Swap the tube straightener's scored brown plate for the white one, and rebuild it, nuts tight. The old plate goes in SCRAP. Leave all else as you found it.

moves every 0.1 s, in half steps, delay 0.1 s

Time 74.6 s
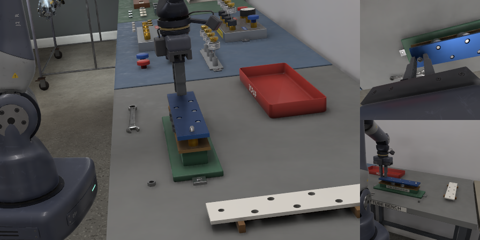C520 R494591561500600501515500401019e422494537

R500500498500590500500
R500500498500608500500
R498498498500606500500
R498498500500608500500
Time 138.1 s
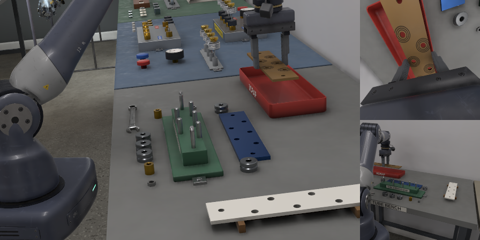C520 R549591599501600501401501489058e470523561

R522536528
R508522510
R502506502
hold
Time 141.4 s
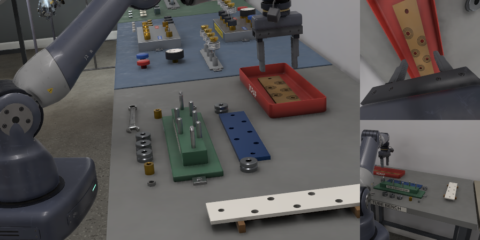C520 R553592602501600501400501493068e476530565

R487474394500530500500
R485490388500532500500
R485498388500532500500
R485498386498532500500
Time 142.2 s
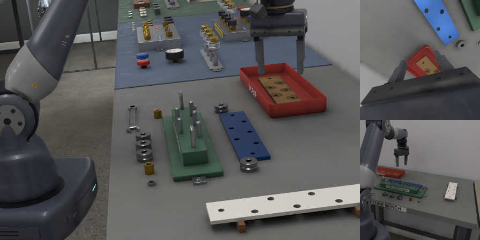C520 R548585556501600501407501537072e464512542

R485500386500532500500
R485500388500532500500
R487500388498532500500
R487498388498530500500
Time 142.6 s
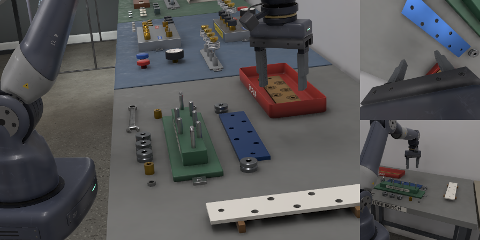C520 R545585532501600501419501558072e461509532

R485498388500530500500
R485500386500532500500
R487500386498532500500
R487500388498532500500
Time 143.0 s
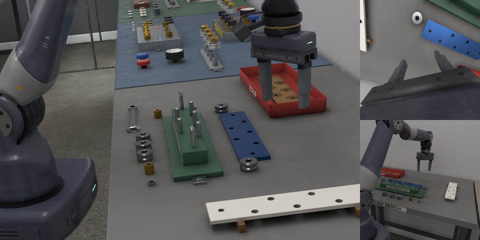C520 R542585507501600500434501576072e460509523

R485498388500532500500
R485500388500532500500
R485500388500532500500
R487504390498532500500
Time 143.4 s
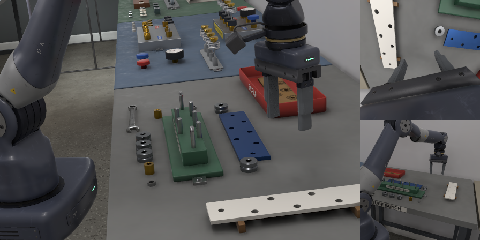C520 R539585482501600500455500589072e461511513

R487522396498532500500
R489540410500530500500
R494552440500532500500
R496552472498530500500
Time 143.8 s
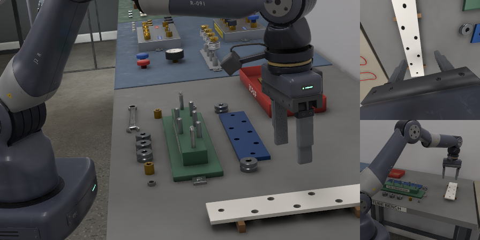C520 R537590460501600500477500597072e464518502

R498532494498518498500
hold
hold
hold
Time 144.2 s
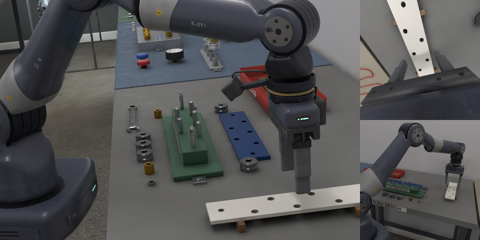C520 R537598456502600499491501600072e465520500

hold
R498500502
hold
hold
R498498502
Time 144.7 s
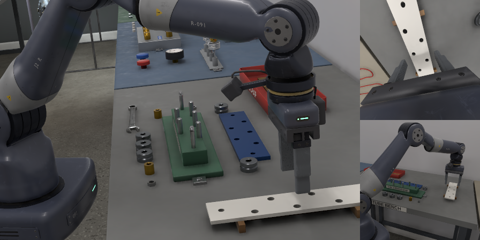C520 R537598457502600499491501600072e465520500

hold
hold
R496520498
R494542496
R496546496
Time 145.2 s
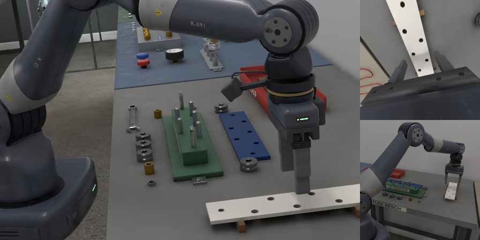C520 R536599457502600499491501600072e465520500

R498538498
R498520500500500500500
R498506500
hold
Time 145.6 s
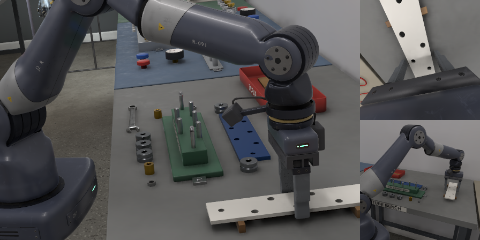C520 R536608456501600499491501600072e466522498

R498498500500500500460
R498498500500500500460
R498498500500500500460
R498498500500500500460
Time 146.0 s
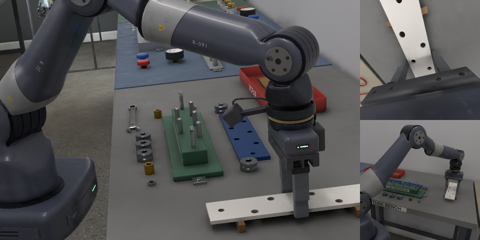C520 R536608456501600499491501600058e466522498

R498498502500500500490
R498498502500500500490
R498498500500500500490
R498498500
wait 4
R498468500
R496434502500496500500
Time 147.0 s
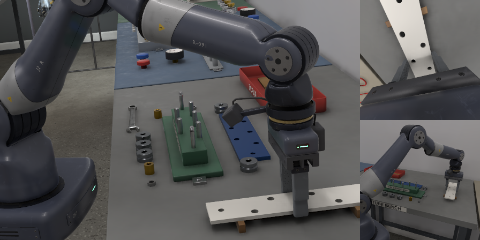C520 R536608456501600499491501600058e466522498

R490408512500478500500
R482402528500460500500
R470426556500452500500
R457458582500450500500
